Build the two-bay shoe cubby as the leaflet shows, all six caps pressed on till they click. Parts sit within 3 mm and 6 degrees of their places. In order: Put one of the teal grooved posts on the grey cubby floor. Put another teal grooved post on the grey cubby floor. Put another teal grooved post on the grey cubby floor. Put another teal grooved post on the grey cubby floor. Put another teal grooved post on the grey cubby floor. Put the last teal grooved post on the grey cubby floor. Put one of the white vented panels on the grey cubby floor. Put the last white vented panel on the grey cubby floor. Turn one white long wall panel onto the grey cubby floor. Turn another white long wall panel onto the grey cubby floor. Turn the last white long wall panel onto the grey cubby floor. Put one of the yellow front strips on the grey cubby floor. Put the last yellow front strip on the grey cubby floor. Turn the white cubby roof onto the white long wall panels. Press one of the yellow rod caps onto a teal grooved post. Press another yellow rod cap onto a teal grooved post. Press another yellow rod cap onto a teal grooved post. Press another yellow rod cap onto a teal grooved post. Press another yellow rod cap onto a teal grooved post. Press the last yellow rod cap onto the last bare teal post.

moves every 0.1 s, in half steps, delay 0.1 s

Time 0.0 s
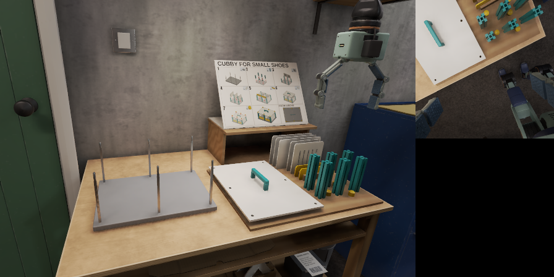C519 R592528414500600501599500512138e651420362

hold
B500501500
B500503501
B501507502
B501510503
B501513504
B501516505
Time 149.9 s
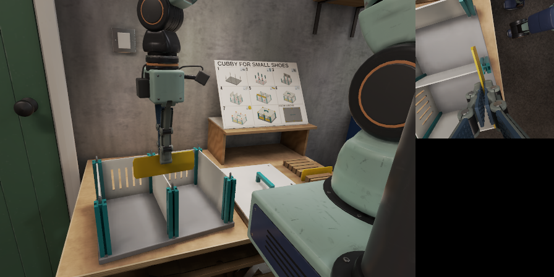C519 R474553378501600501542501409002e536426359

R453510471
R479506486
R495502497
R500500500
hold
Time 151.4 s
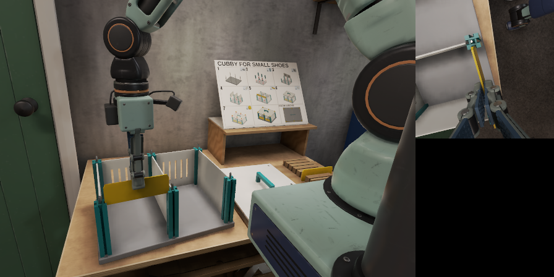C519 R465566373500600501542501409002e525433364

R500562500
R500574500e462538526
R500578500e458542524
R502578499e448540506
R499572498e446534490
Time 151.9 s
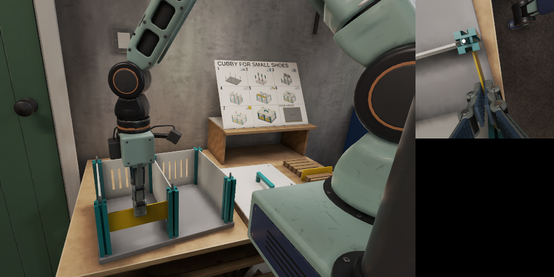C519 R465585373500600500542500409002e514443369

R500558500e455528485
R501538502e470520491
R501520502e485512497
Re496504498
hold
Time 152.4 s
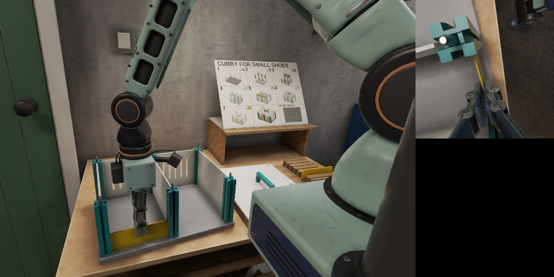C519 R465594373500600501542501409002e507448367

hold
R500502500500500500510
R500502500500500500508
hold
hold
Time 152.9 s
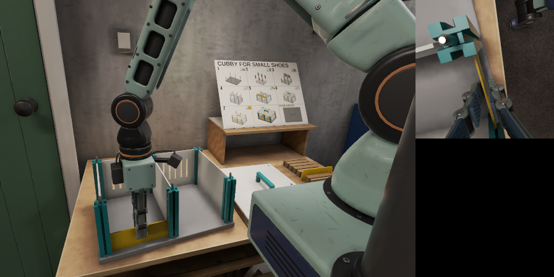C519 R465595373500600501542501409014e507448367

R500496500
R500474500
R502446499
R502416499
R504400502
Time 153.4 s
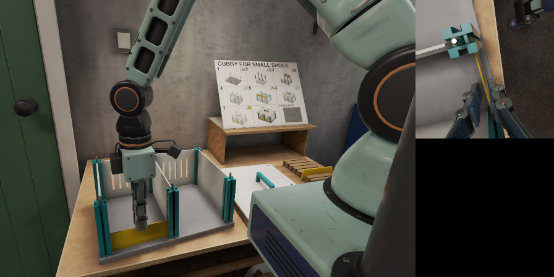C519 R465581373499600501542501409014e513441365

R517398512
R535406521
R556422534
R572438547
R582458554499502498500e570472495
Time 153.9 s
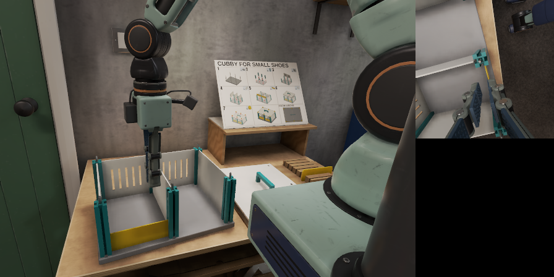C519 R477561380499600501542502409014e534427358

R589474559
R593488561499502498500
R592494559499502498500
R589500559
R590506561500502497500
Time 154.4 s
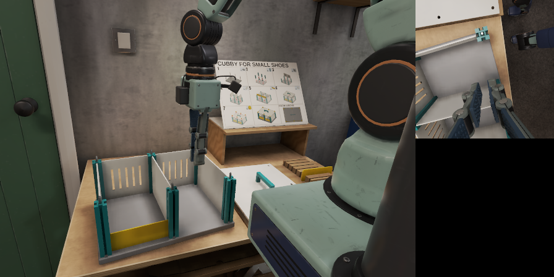C519 R504557398499600500541501409014e548423357

R592510559502504499500
R592512559
R592516559500502500500
R590518561499502498500
R590520561500504497500
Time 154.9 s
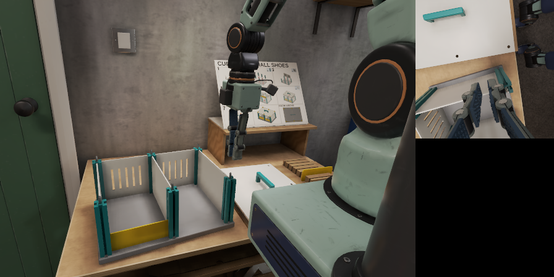C519 R529561414499600500538500408014e556424363

R589522559e535516536
R589524559502502499500
R589524559
R589526559502504499500
R588526558
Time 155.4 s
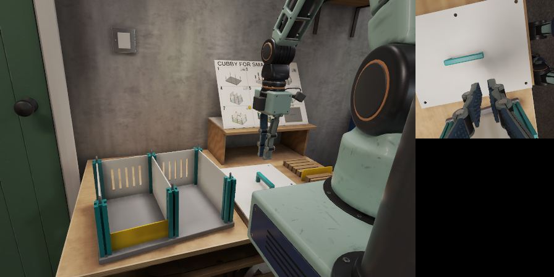C519 R554568430500600500536500407014e566430374

R588526558
R589528559502502499500
R588530558502504499500
R588530558e551542538
R585530557503502500500e553544537
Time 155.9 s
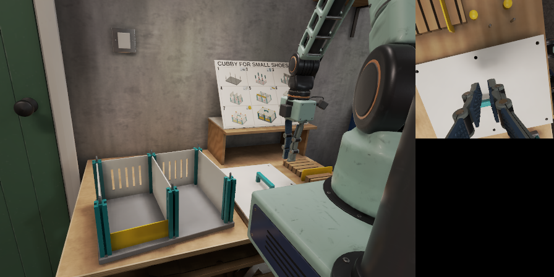C519 R576575444500600500534500406014e578440386

R586530559503502500500e547546536
R588532558e546550535
R585532557502502499500e544554532
R585532557
R578528552502502499500
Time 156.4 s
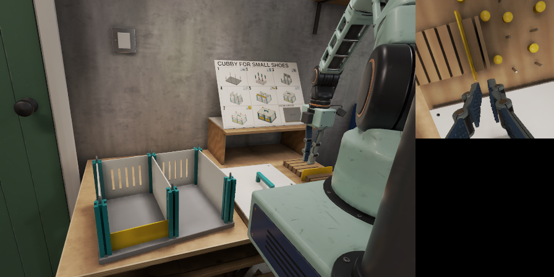C519 R600583460500600500533500405014e591455395

R564522541
R544516529
R523508515
R507502505
hold
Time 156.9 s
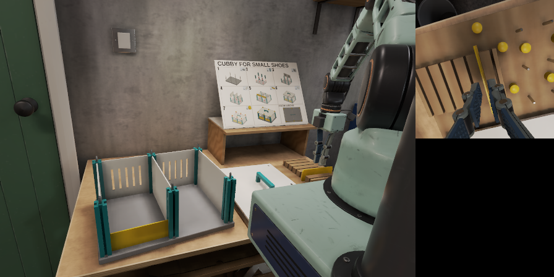C519 R610587466501600500532500405014e596463399

hold
R500518500
R500536500
R498546501501502502500
R498540501
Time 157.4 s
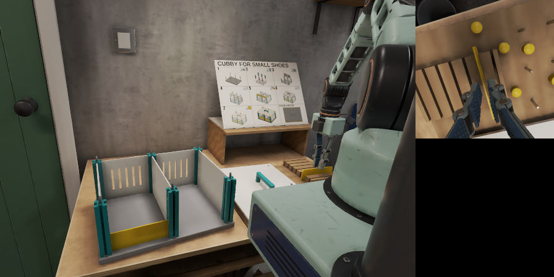C519 R610595466500600501531501405014e596467401

R500524500
hold
hold
R500498500500500500486
R500500500
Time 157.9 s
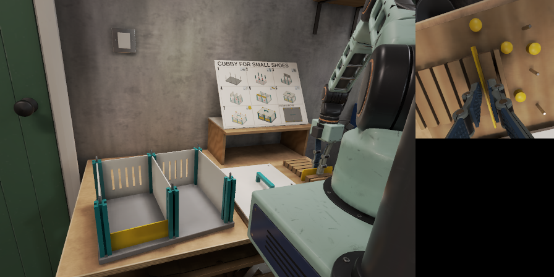C519 R610596466500600501531501405011e596469402

hold
hold
hold
hold
R500496500
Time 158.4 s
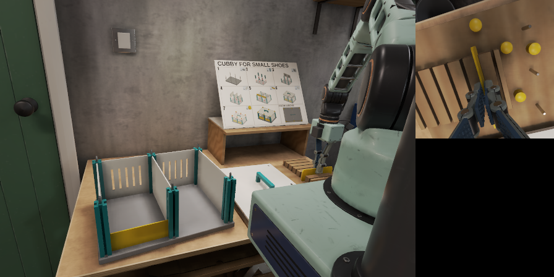C519 R610596466500600501531501405002e596469402

R500476500
R496450498
R481432487
R462430472499498498500e481436467
R440440458
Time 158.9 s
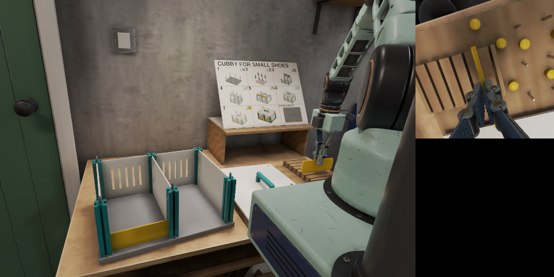C519 R604582462501600502532501405002e593457396

R430452449
R422458445498498501500
R417460441
R418464440498498501500
R419468442498496501500
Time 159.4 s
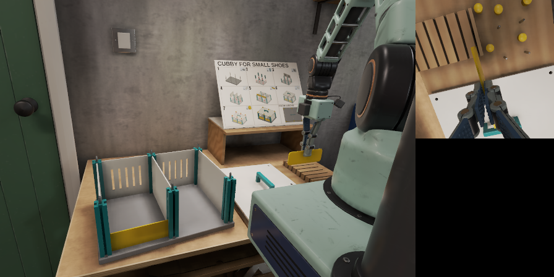C519 R585572448501600502533502406002e581440385

R419470442
R418470443498496501500e466462458
R417470441
R418470440497496500500
R415472440
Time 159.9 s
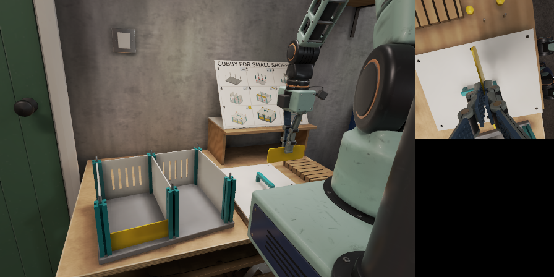C519 R562563432501600502536501407002e570429373

R417474441498498501500
R415476440498496501500
R415478440
R415480440498496501500
R415480440
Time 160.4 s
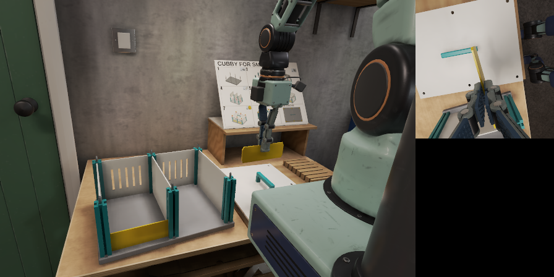C519 R539557416501600502539501408002e560423360

R417482439498498501500
R417486439498496501500
R415488440
R414490441498498501500e484498487
R417496441498498501500
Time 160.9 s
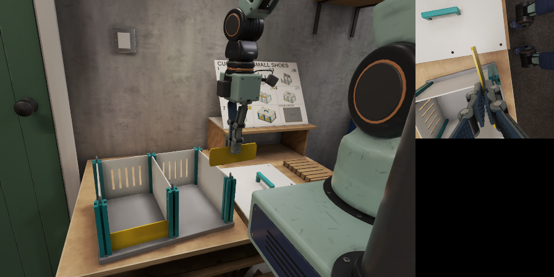C519 R515553400501600502541501409002e554420352

R422502445
R437506454498498501500
R455506470
R477504485
hold
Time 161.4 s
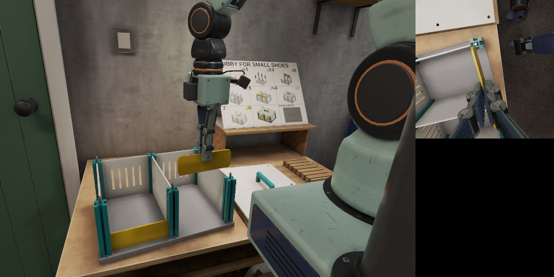C519 R501554390500600501542501409002e549421353

hold
hold
hold
hold
R500510500
R499520498501500502500
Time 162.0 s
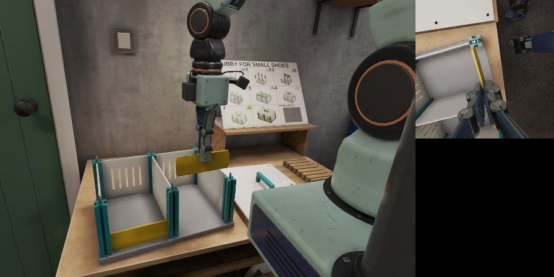C519 R501555389500600501542501409002e549421353

R499526498
R500524500
R502524499
R500526500
R500528500
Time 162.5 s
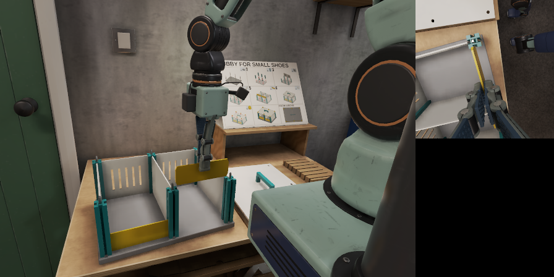C519 R501562389499600501542501409002e546423358

R500534500
R500546500
R500560500
R500572500
R500578500
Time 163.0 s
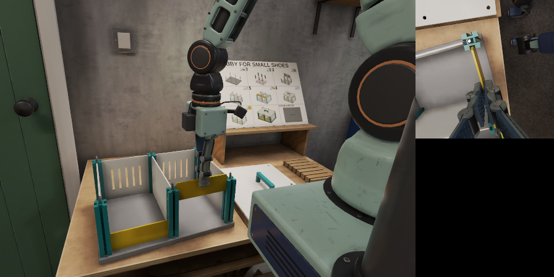C519 R501574389499600501542501409002e538430368

R500578500
R500572500
R500560500e457538527
R500542500e468528518
R503520500
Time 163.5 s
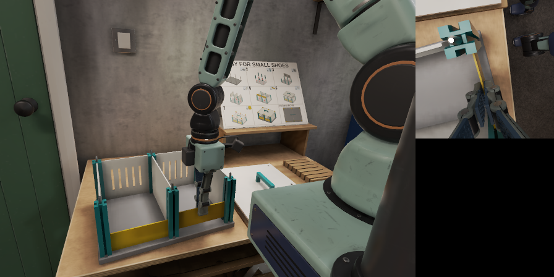C519 R500593389499600501543501410002e525441377

hold
hold
R500502500499500498510
hold
R500502500500500500500
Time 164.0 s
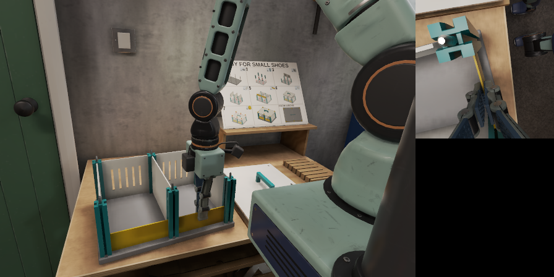C519 R501595389499600501542501409008e525441377

hold
R502496499
R500474500
R500448500
R501422502
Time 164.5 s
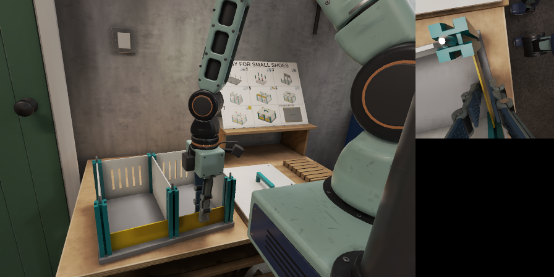C519 R500591389499600501543501410016e529437374

R503408507500498500524
R507408531500494500500
R514420553497486500500
R520442576497478500500
R529462590497472500500
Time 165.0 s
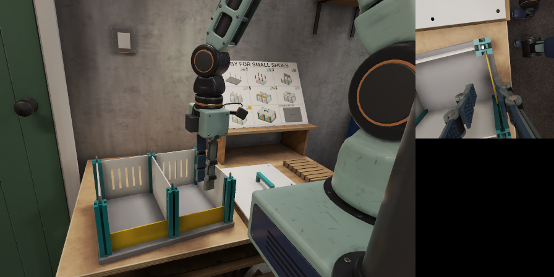C519 R503568397499600501549502413040e547427368

R532482587500468500500e542514536
R533492582500464500500
R533500569500464500500
R531504560500464500500
R533508553502464499500
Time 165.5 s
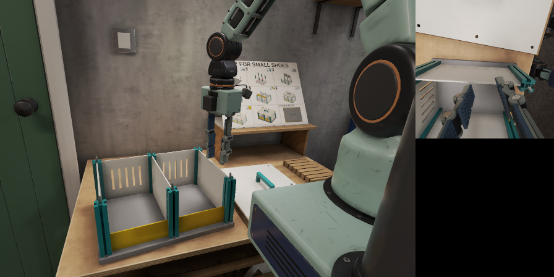C519 R513565420499600500576501435040e556432377

R535510549503464500500
R534512542500464500500
R533512538500464500500
R535514536503464500500
R536516532503464500500
